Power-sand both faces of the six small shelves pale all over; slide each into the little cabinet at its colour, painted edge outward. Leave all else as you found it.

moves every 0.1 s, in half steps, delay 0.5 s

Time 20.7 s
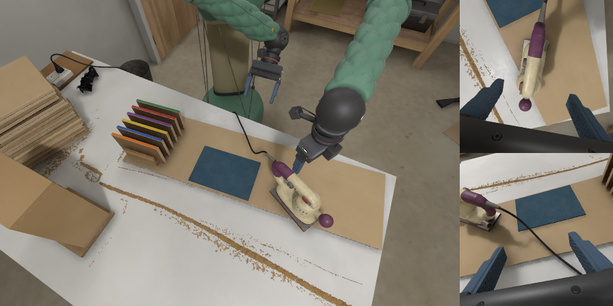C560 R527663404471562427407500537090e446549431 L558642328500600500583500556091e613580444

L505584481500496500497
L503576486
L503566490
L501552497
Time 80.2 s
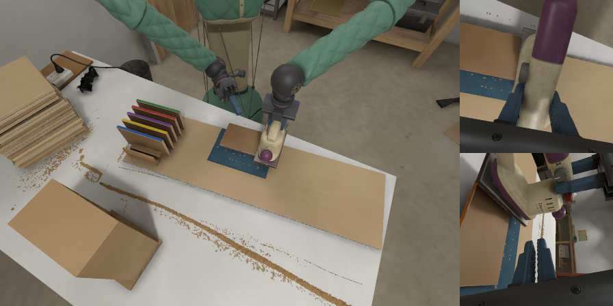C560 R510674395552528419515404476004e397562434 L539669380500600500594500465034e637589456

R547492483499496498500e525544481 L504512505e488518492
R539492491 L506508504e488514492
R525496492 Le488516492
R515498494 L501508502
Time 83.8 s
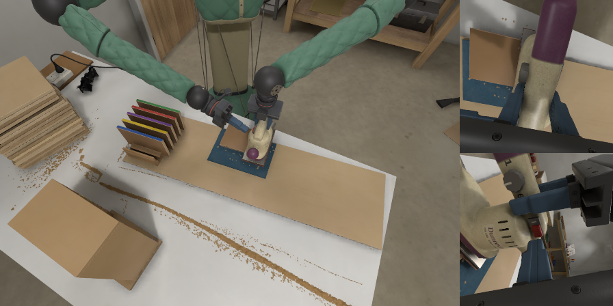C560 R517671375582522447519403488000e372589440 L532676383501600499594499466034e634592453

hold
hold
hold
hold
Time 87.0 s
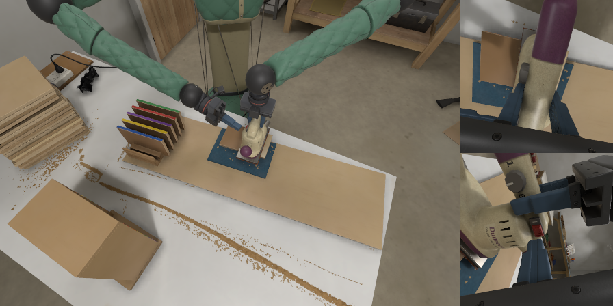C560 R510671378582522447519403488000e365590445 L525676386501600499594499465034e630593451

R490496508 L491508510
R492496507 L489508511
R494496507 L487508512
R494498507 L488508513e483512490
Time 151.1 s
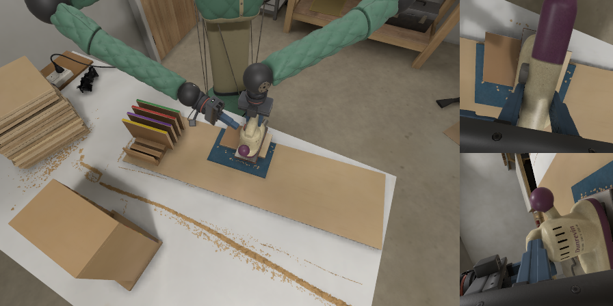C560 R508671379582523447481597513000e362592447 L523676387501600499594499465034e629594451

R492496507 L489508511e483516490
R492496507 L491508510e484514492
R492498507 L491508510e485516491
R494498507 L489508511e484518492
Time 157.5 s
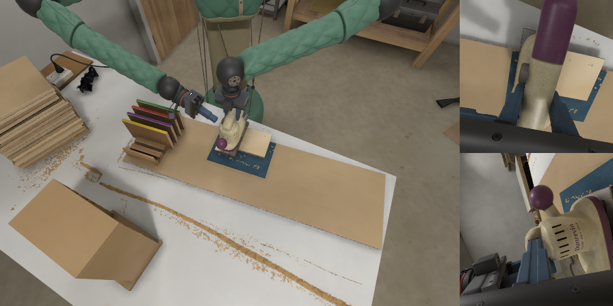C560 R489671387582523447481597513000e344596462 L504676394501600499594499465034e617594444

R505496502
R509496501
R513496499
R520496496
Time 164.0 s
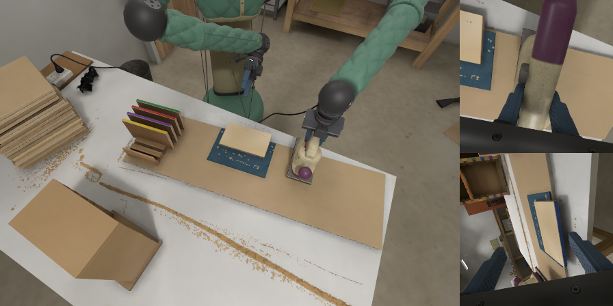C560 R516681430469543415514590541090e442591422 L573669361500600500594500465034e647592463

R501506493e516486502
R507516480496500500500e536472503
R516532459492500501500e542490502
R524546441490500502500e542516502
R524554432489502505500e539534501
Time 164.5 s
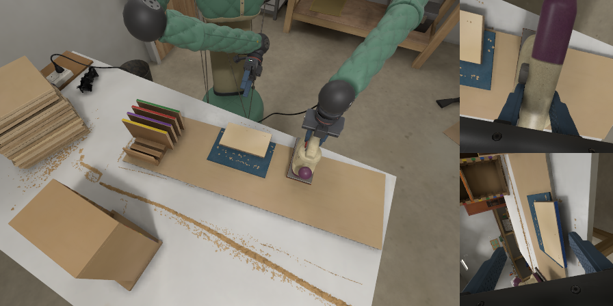C560 R515681431469543415514590541090e442591422 L573669361500600500594500465034e647592463

R523554430488500503500e538538502
R519546434490500502500
R508532439492500501500e501538497
R495518446e481530497
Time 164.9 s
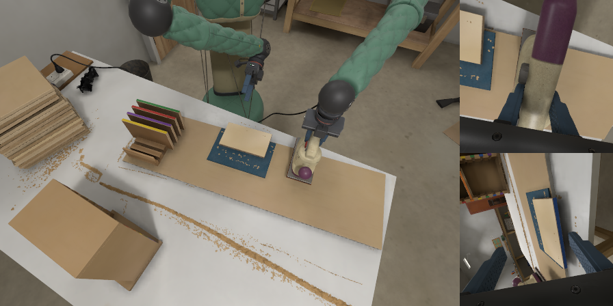C560 R518687424468540414514592537090e450589422 L573669361500600500594500465034e647592463

R482508451
R481498454
R481498458
R488498475
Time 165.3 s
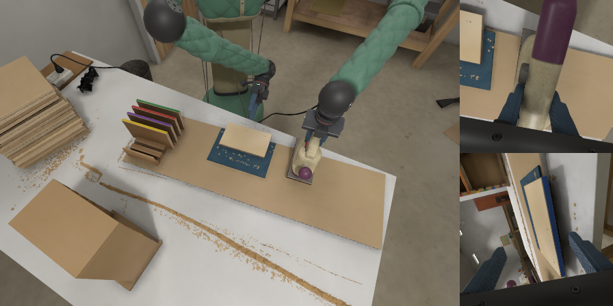C560 R523698409467532411512595530090e455595423 L573669360500600500594500465034e647592462

R494498490500498500465
hold
R498494501500500500460
R499492503500500500460
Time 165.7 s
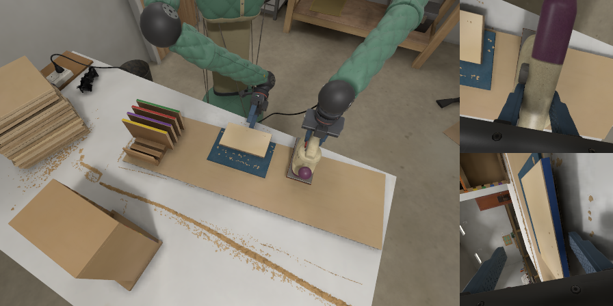C560 R520700398467531411512595529090e450595422 L573669361500600500594500465034e647593463

R497492503500500500467
hold
hold
R499496503500500500481
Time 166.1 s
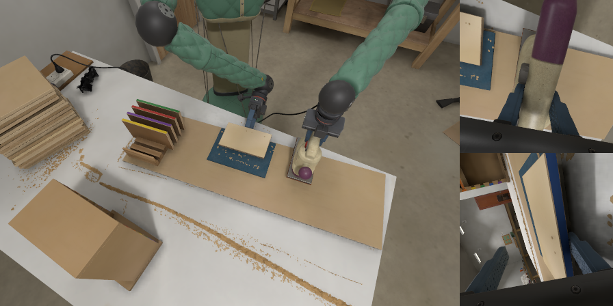C560 R519700395467531411511595529073e449595422 L573669361500600500594500465034e647593463

hold
hold
hold
hold
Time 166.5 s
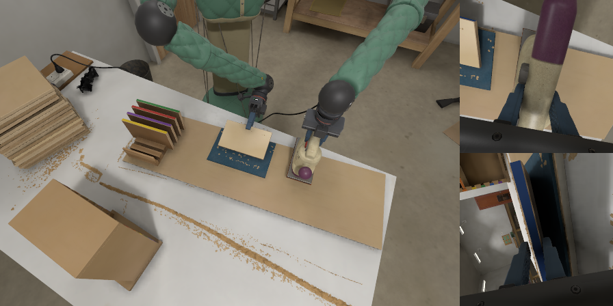C560 R519699395467531411511595529019e448595422 L573669361500600500594500465034e647593463

hold
hold
hold
R496494502
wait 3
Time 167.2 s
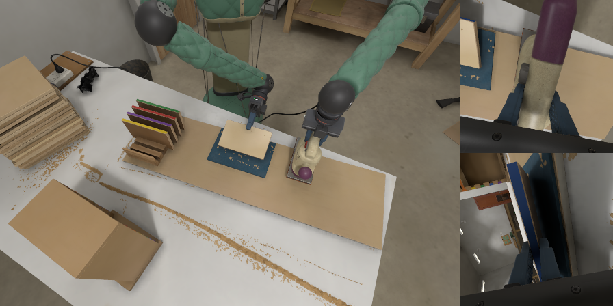C560 R519699395467532411511595530011e448594422 L573669361500600500594500465034e647593463

R500472504501498508500e509482501
R500448506505494517500e519454503
R502430506511488532500
R502426506518484549500
R502430506522478565500e546408518
R499438503527474578500e560402525
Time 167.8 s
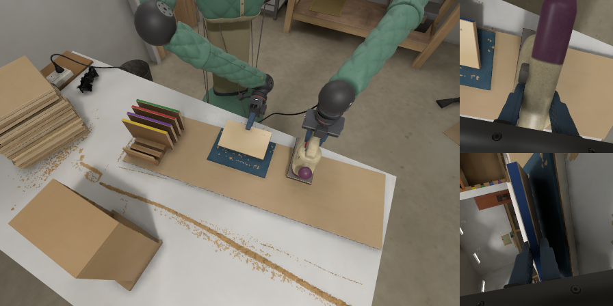C560 R519699395467532411510595530011e449592422 L573669361500600500594500465034e647592463

R499446503529472583500e564406530
R498448501530470585500e564412535
R497456503529470583500e538446524
R495464504529472583500e519468514
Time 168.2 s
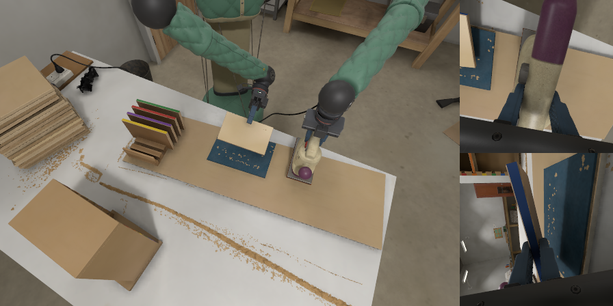C560 R520685396467532411480590539011e454573425 L573669361500600500594500465034e647592463

R494478502530472585500e506492504
R498490501530470585500e500512496
R499506503530470585500e506522493
R499518503530470585500e514530492
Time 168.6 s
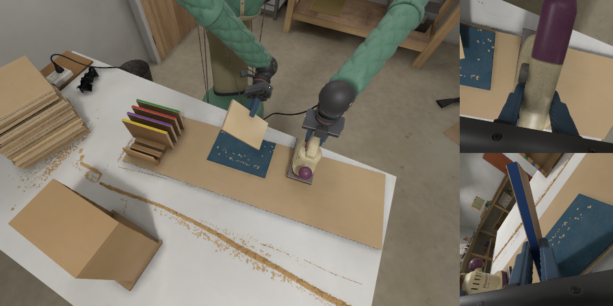C560 R520675396468531411426551545011e465553431 L573669361500600500594500465034e647592463

R502532504529470583500e512546487
R499542503529470583500e506558483
R498552505529472583500e503570480
R497554503529472583500e497582477
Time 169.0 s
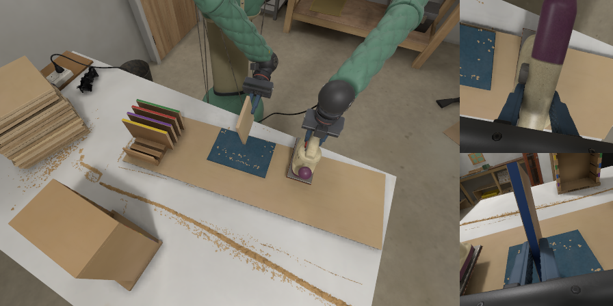C560 R519672396467532411406487531011e465551432 L573669361500600500594500465034e647592462

R497554503528472579500e494582479
R498554505526474574500e500578483
R500550504520480555500e497570486
R500540504511488532500e505554491
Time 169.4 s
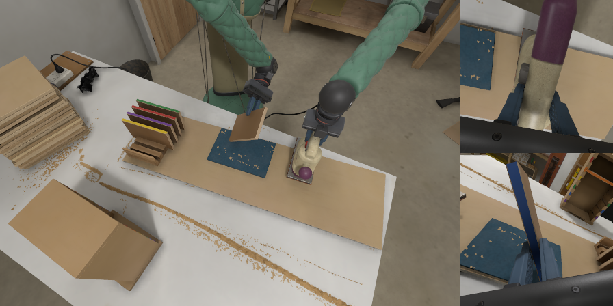C560 R520679396467531411423436505011e467557431 L573669361500600500594500465034e647592463

R497532503504496516500
R499524503502498506512 L499486503
R499514503
R496502500499500498540
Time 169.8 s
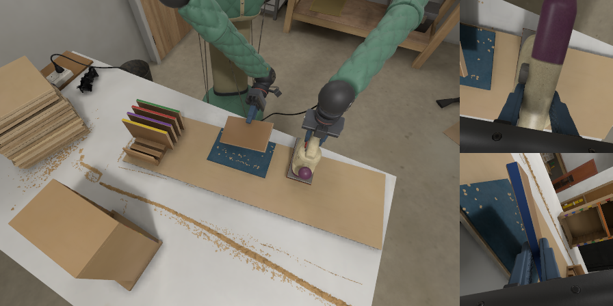C560 R520693396467531411478406476011e466574426 L573669361500600500594500465034e647592463

R495496498497500499531
R495496498500500500539
R497496499500500500500e490518496
R498496501500500500514e487526494
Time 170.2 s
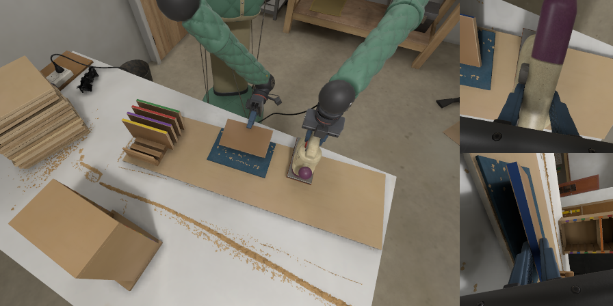C560 R520700396467532411489405470013e467579426 L573669361500600500594500465034e647592463

R499496509e490524496
R506494519e506518500
R517490541
R528484558
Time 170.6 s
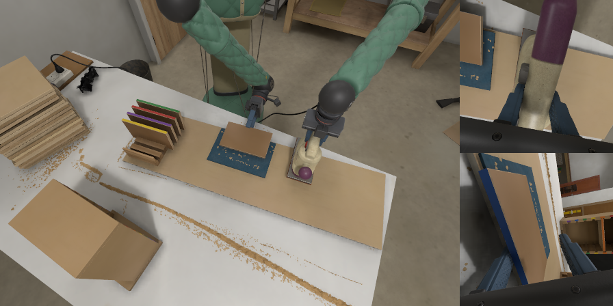C560 R520700395467531411489405471083e466580425 L573669361500600500594500465034e647592463

R544478566502500499500
R556470564504502498500
R564464562507500497500
R564464558507500497500
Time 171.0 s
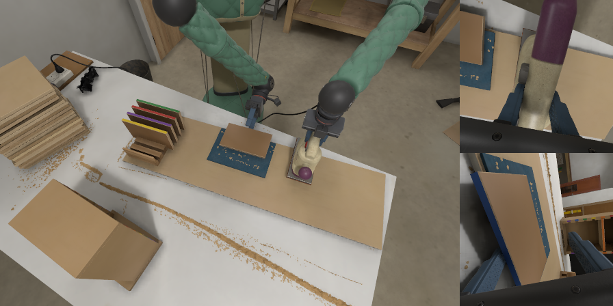C560 R521700397467531411489405471089e466581425 L573669361500600500594500465034e647592463

R554468547506500498500
R540476535
R522484521501500497500
R509492511
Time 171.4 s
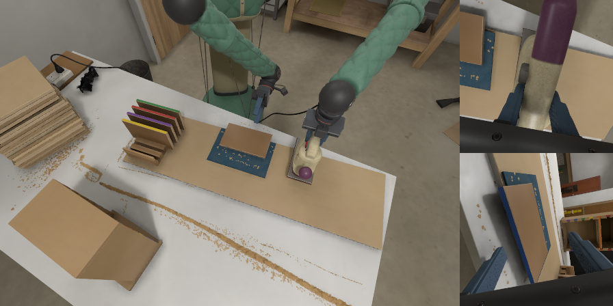C560 R529696409467533411488406469089e472581426 L573669361500600500594500465034e647592463

hold
R499496503
hold
hold
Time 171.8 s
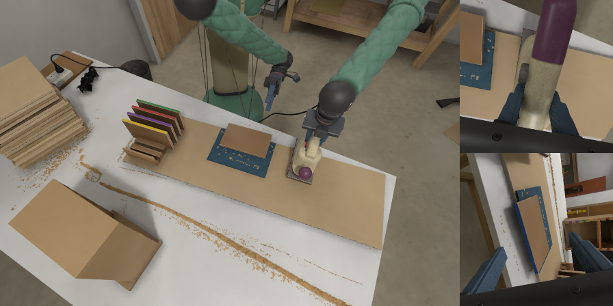C560 R542690420468537413487407465089e479580429 L573669361500600500594500465034e646592462

R490494497500496500497 L490486508
R479490491498488501500 L481486512
R451480475496472500500 L463486521
R423470460494458500462 L447488530
R404460448494446500500 L428488542e478502483
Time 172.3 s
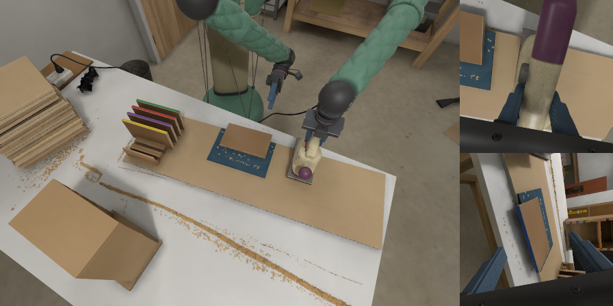C560 R543689420468538413486407465089e479580429 L573669361500600500594500465034e647592463

R400458450494440500463e385406503 L422486547500500500500e475502480
R416464458496448500500e363446497 L431486543e473504481
R439474466496458500500e338496490 L445488535e477508481
R453478469496464500500e322528492 L454492530e477508481
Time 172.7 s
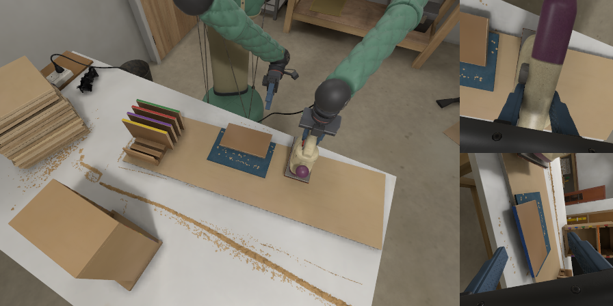C560 R538688417477536410490407465086e475574428 L570669363500600500594500466034e646592462

R456478466496462500486e309534504 L452492530e473506481
R467476455495456498500e317530518 L444490533500500500500e470504480
R475476450494450496493e334528528 L441488537e468506480
R493476440494444496500e339544535 L443494536e467508477
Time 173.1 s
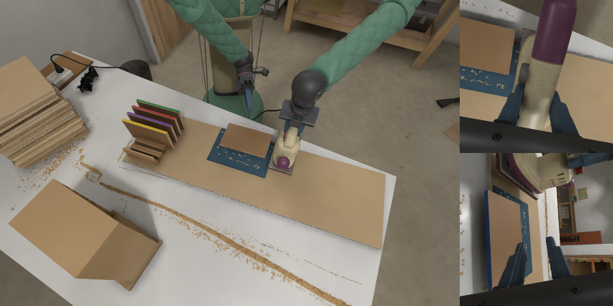C560 R518679406517532407505405468028e442556428 L553669372500600500594500466034e643591460

R515476431493438494500e345580537 L450500531e467512477
R528482426493440494495e365614533 L462510524e470516480
R532486435494452496500e402628525 L479516513e476520484
R540490449497468499500e444620512 L492520507e482520488
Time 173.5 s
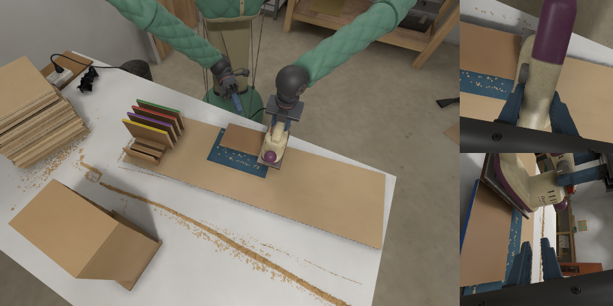C560 R510675397544529415513404474005e404560432 L543670378500600500594500466034e639591457

R545492467e493584494 L500520506e485522489
R546492481499496498500e523542482 L504512505e487518488
R540494492499498498500 L504508505e487520490
R526498494 Le488518492
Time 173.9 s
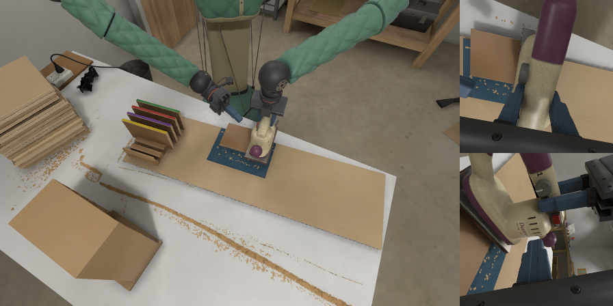C560 R513672383576524439518403485000e376578439 L533673384500600500594500466034e636593455

hold
R507500491
R502500478
R500498474
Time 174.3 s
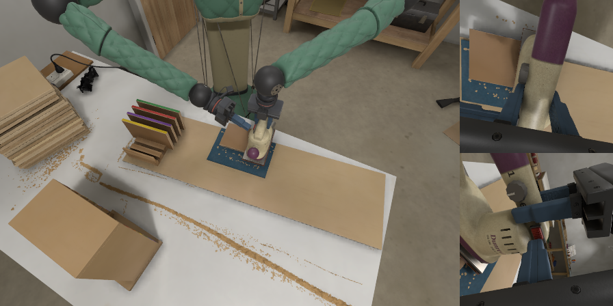C560 R521671377582523447519403488000e377586438 L532676384501600499594499466034e635594454

hold
R494498496
R476498505
R470498510 L503508507503502501500
